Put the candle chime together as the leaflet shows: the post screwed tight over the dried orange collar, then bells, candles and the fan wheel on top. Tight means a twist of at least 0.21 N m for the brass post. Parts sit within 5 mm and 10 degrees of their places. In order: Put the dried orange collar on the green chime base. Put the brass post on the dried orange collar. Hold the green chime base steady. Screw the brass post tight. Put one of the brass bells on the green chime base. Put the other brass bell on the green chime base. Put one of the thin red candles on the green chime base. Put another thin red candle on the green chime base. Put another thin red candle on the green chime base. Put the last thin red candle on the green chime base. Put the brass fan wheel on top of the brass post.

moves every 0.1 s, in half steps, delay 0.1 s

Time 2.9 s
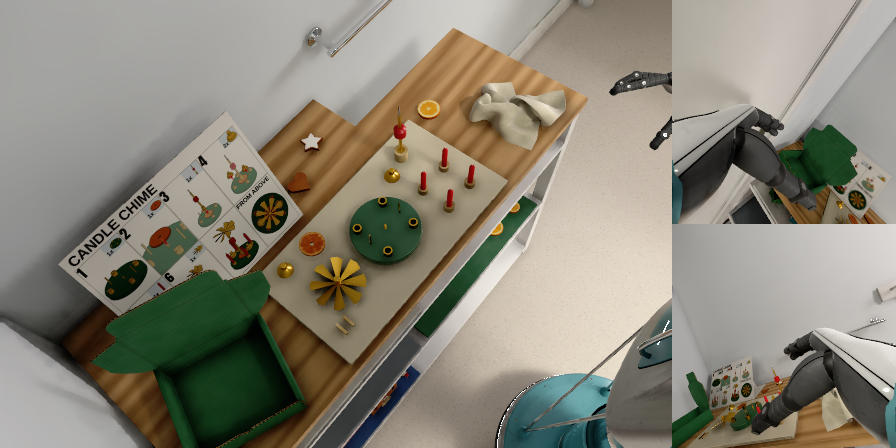C562 R607732417412523458452463580096t515488623i521606624m504606625e703703370 L490710236468527591594501533096t515512623i521394624m504394625e599705213

hold
Lm500502500
Li498500500m500519499
Li496500500m500544485
Li495500500m501556462
Lm502543456
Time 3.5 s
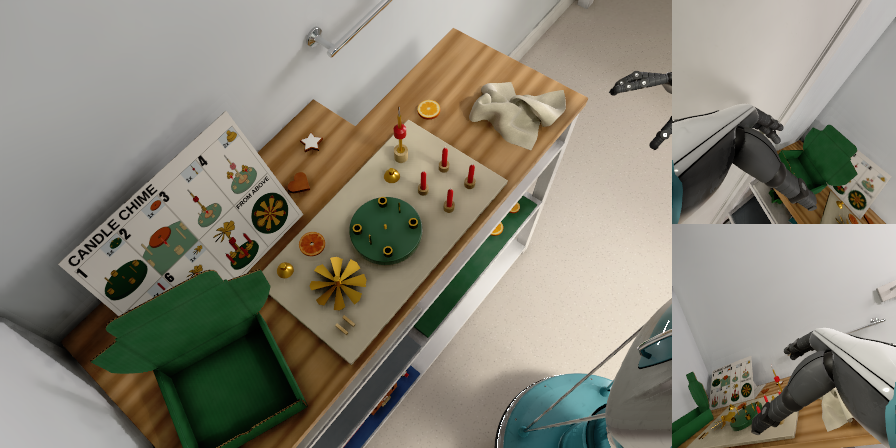C562 R607732417412523458452463580096t515488623i521606624m504606625e703703370 L490710236468527591594501533087t515512623i519395624m504426618e599705213

Li498500500m502519467
Lm501505486
Lm501501493
Lm500500495
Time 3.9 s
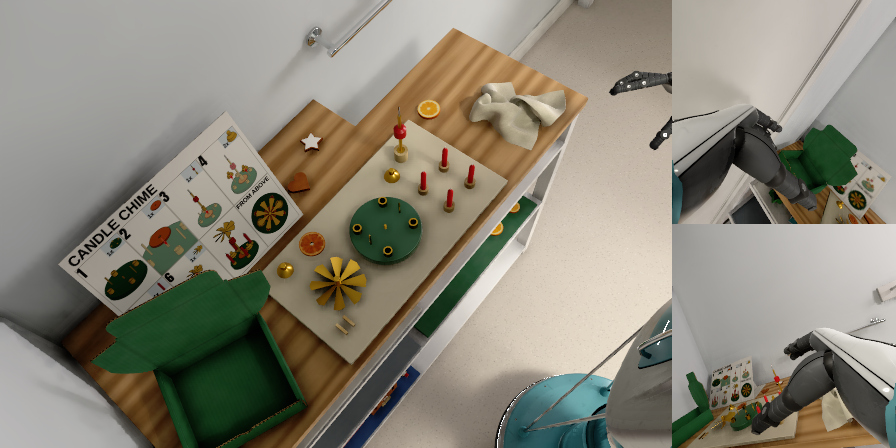C562 R607732417412523458452463580096t515488623i521606624m504606625e703703370 L490710236468527591594501533072t515512623i516395624m506456579e599705213

hold
Ri501500500
Ri502500500m501500500
Rm502500500
Rm502500500
hold
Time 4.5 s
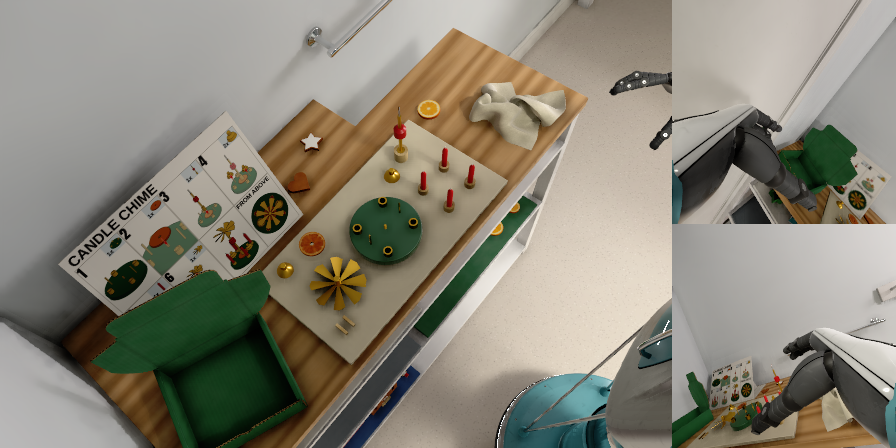C562 R607732417412523458452463580096t515488623i523605624m506606625e703703370 L490710236468527591594501533072t515512623i516395624m506456574e599705213

Ri501500500
hold
Ri501498501
R496498500500502498500t500505501i500491501m500494500 L501500510498502500500t500494501i499506501
R490496503498504496500t500511501i500486501m500488500 L500502526494504500500t500489501i499511501
R480490505496510494500t500512501i500488500m500488500 L497504554488506501500t500488501i500511501
R468484506493516490500t500513500i500490499m500488500 L497506584480508501500t500489499i500512495
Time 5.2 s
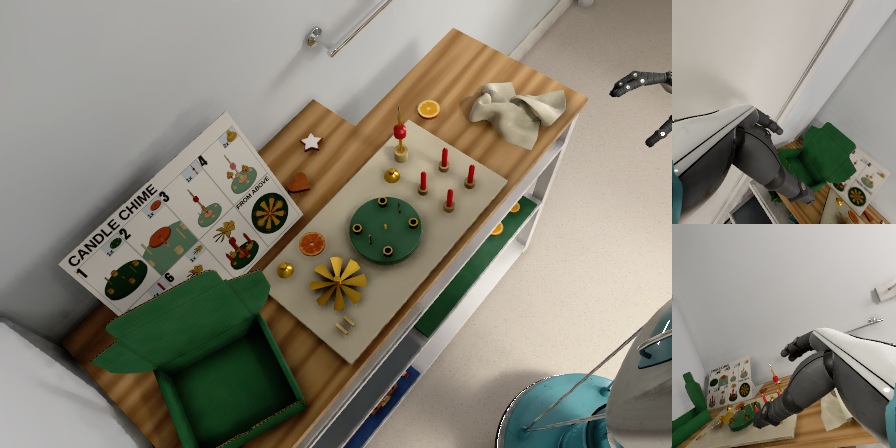C562 R606731417412525460453465581086t515495624i524594626m506598625e703703370 L490710240469529590595502532060t515504624i515403625m506456574e599704213

R460478508493522486500t500512500i500489500m500488500 L498508602476512501500t500490494i500507497
R456476509491524485500t500512500i500488500m500488500 L499508608474514502500t500494496i500506493
R454476509491524485500t500513500i500494500m500488500 L499508610474514502500t500496496i500501499e462524506
R454474509491524485500t500504500i500495500m500495500 L499506610474512502500t500493503i500510498m500500499e453542525
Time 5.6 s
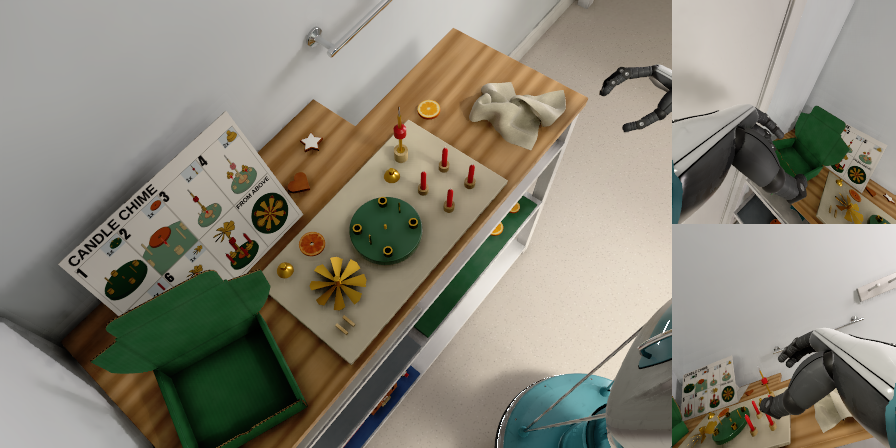C562 R597727419409531472463474589057t515510624i524581625m506584625e705701370 L490713261477545586597508522043t515493620i515414620m506456574e596704210

R455474511491524483500t500503500i500496500m500495500 L497508610474512502500t500499498i500501498m500500501e441538520
R455474511491524483500t500503500m500497500 L497508608474512502500t500496498i500504499m500501500e429532512
R453476511491526485500i500499500 L497508608474514502500t500491496i501506500m500500497e422540531
R453476511491526485500t501515498i499493499m500492498 L497508608474512502500t500502497i500497499m501500500e419548555
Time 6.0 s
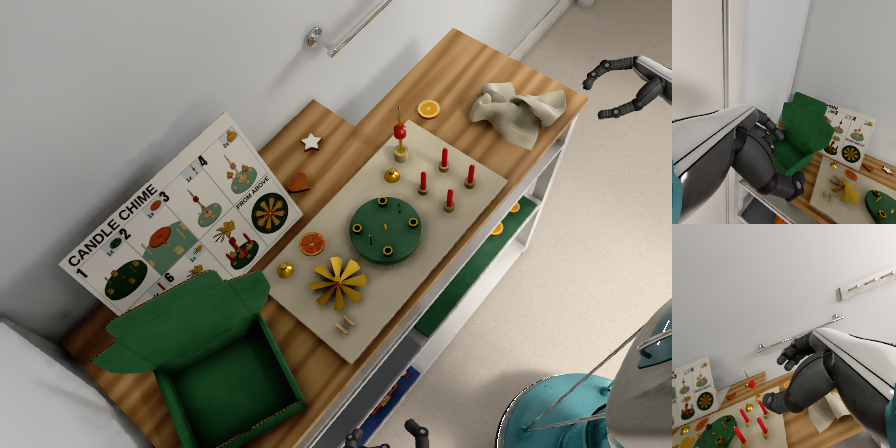C562 R588722422410541485477484596047t515515624i524576625m506577625e703697378 L490715284484560579599512511037t516489619i515418619m506457574e584712214

R455476513491524483500t500502500i500498500m500498500 L497508608472512502500t500505498m500500501e416548571
R455476513491524483500t500498500i500501500m500501500 L499508608472512502500t499507499
R455476511491524483500 L499508610474514502500t500503500
R452476509491524485500 L499508610474514500500t500501500
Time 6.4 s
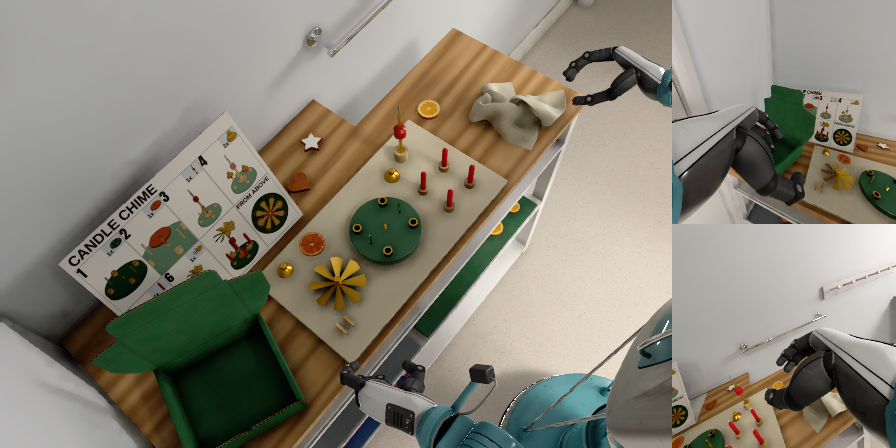C562 R578717425414550498493492599041t515519624i524575625m506575625e694697387 L490717307489574567599514500040t515491617i515415618m506457574e567722228

R454476509491524485500t500499500 L497508610474514500500
R457478511493522484500 L497508610474514502500
R465482510493518486500 L499508612474514502500
R470484506493516490500e435508514 L501508612476512501500
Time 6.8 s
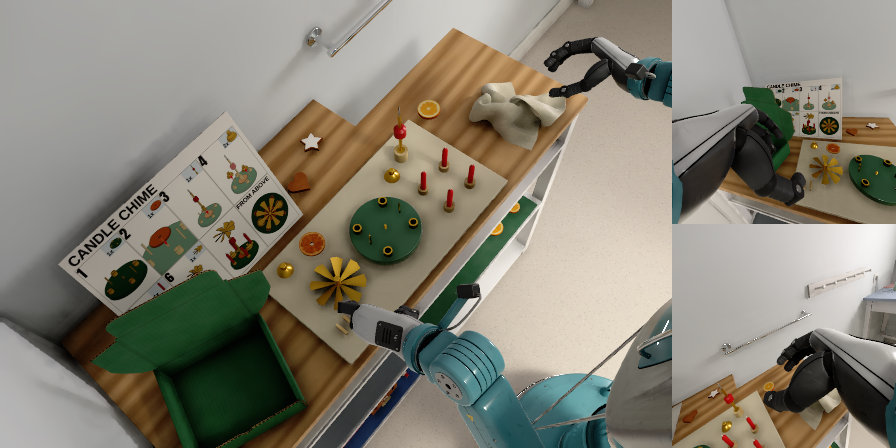C562 R569713427420560509509498600044t515517624i524576625m506576625e677704392 L489720330495585552598513488041t515492617i515415617m506457574e550725248

R480490503496512492500 L501508612476514501500e438474592
R486492503498506494500 L501508612476514501500e433464586
L499508612476514501500e433454586
R498498500500502500500 L501510612476512501500e439446590
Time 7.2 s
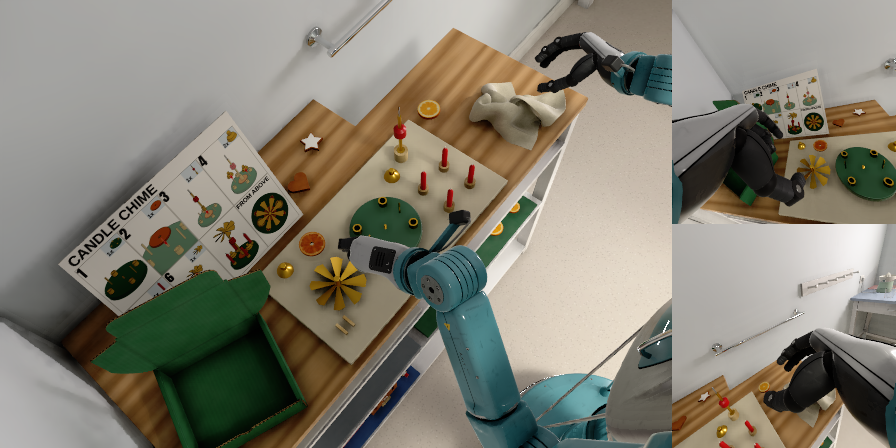C562 R565711428424564512516500599044t515517624i524576625m506576625e666705394 L489722353498593536596511476041t515492617i515415617m506457574e537720268

L501510612476512499500e441432590
L501510612476514499500e452422593
L499510610476514501500e476420602
L499512610476514501500e503420610
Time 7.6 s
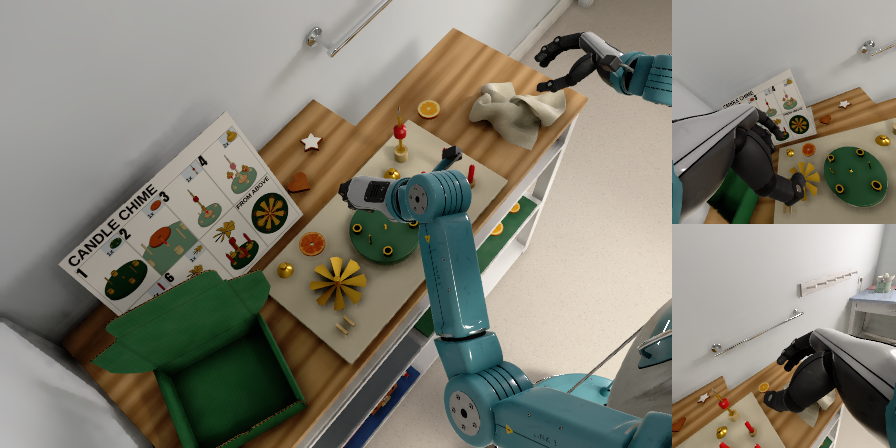C562 R565711428424564513517500599044t515517624i524576625m506576625e666705394 L489725379500599515593506465041t515492617i515415617m506457574e524702294

L502510602480512499500e519418605
R500500502 L505510588484510499500e520414591
L504508564488508501500e518422569
L500504540494506500500e517444545
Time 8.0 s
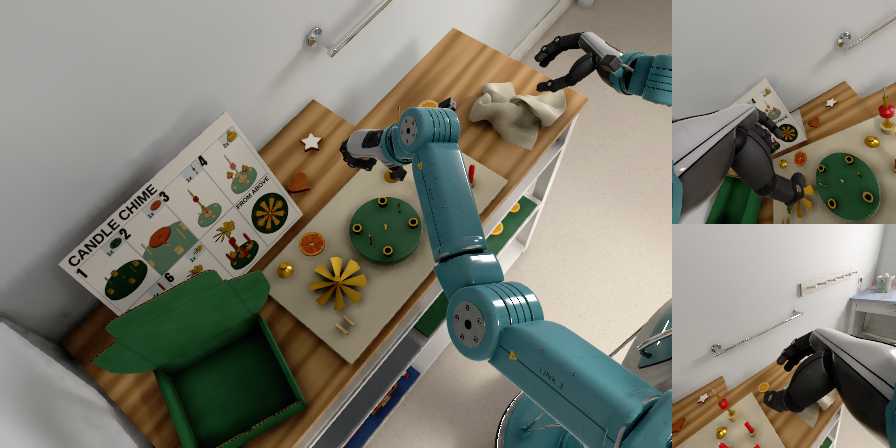C562 R565711428424564513517500599044t515517624i524576625m506576625e666705394 L489726396500600501591501458041t515492617i515415617m506457574e528684313

L501502522e509470523
hold
L502502502500500500500
hold
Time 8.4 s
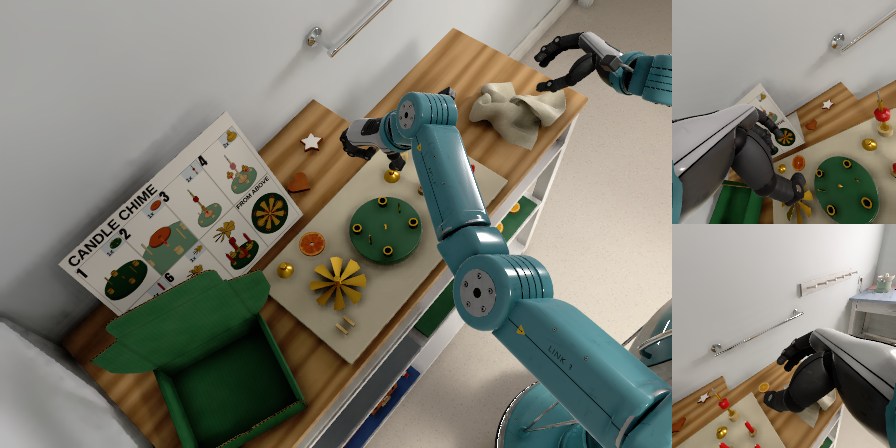C562 R565711428424564513517500599044t515517624i524576625m506576625e666705394 L489726399500600500590500456041t515492617i515415617m506457574e529679316

hold
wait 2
B501501500
B505508500
B512521500
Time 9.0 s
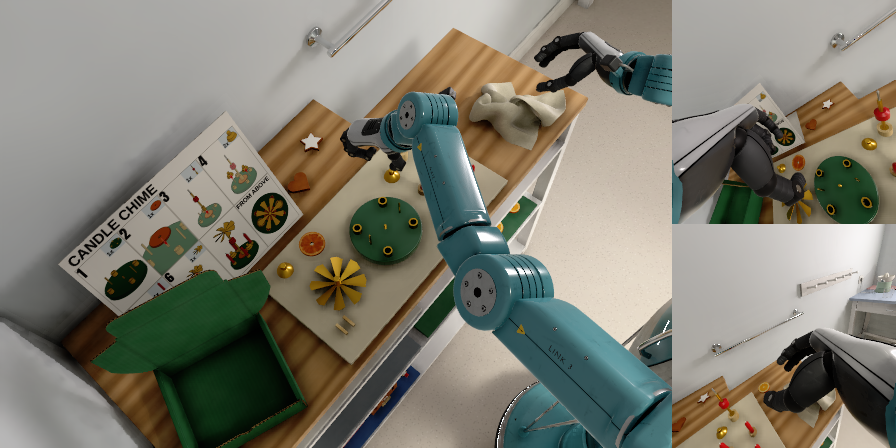C562 R565711428424564513517500599044t515517624i524576625m506576625e665705394 L489727399500600500590500456041t515492617i515415617m506457574e529679317

B520534500
B526543499
B529547499
B528546500
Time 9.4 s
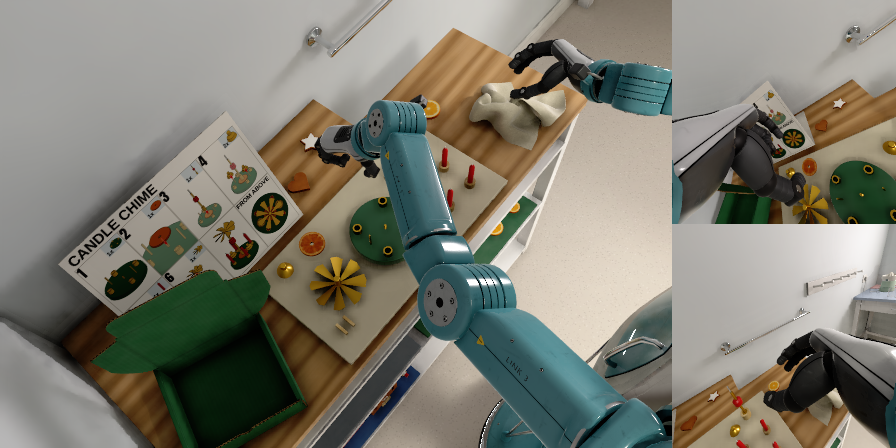C562 R550711424424564513517500599044t515517624i524576625m506576625e651705390 L474727395500600500590500456041t515492617i515415617m506457574e514679313

B524541500
B519532499
B512520499
L504498502500500500500
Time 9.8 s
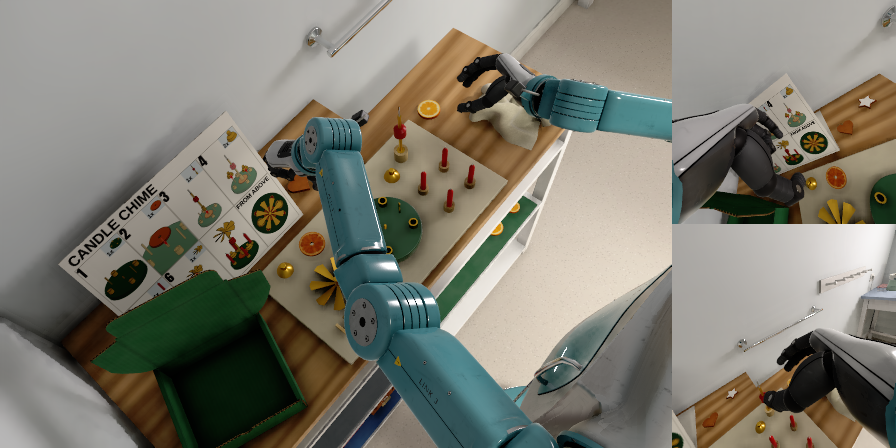C562 R529711419425564513517500599044t515517624i524576625m506576625e630705385 L453727390500600500590500456041t515492617i515415617m506457574e494679308

hold
hold
L502500500
hold
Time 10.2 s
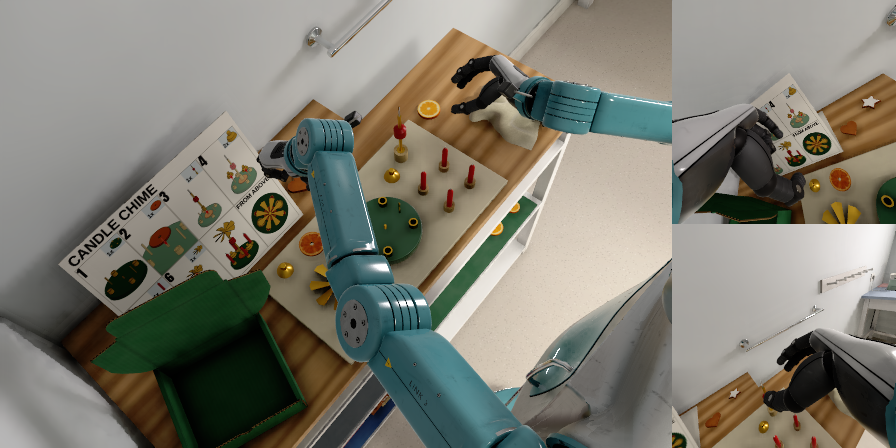C562 R528711420424564513517500598044t515517624i524576625m506576625e628705385 L452726390500600500590500456041t515492617i515415617m506457574e492679308

hold
hold
hold
hold
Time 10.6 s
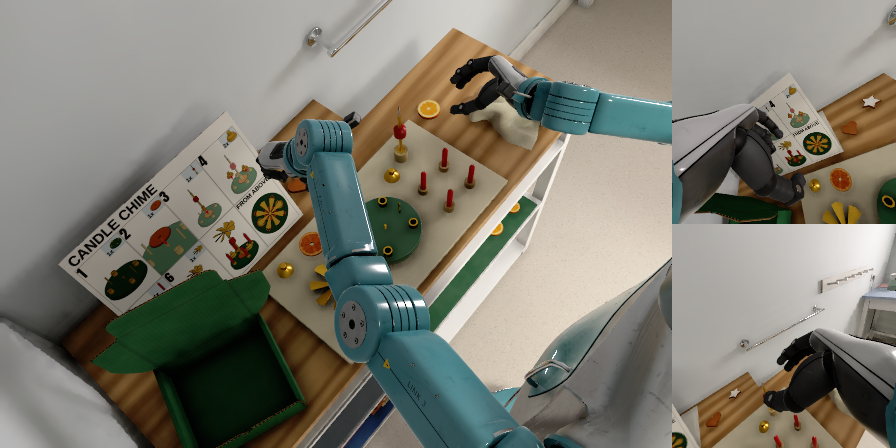C562 R528711419424564513517500599044t515517624i524576625m506576625e628705385 L452727390500600500590500456041t515492617i515415617m506457574e492679308

hold
R500502500 L500502500
R500510500e493528482 L500510500e504514502
R500522500e484558465 L500522500e506530502
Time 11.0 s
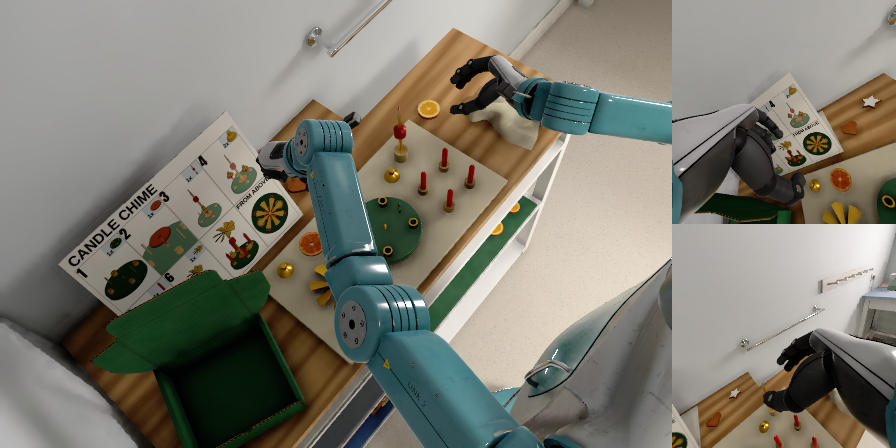C562 R527711419424564513517500599044t515517624i524576625m506576625e628707384 L451727390500600500590500456041t515492617i515415617m506457574e492680308

R500538500e479576459 L500538500e506546502
R498548500e479580457 L500546502e506554502
R500554500e479580457 L500554500e506556504
R500552500e482572461 L500552500e504554502
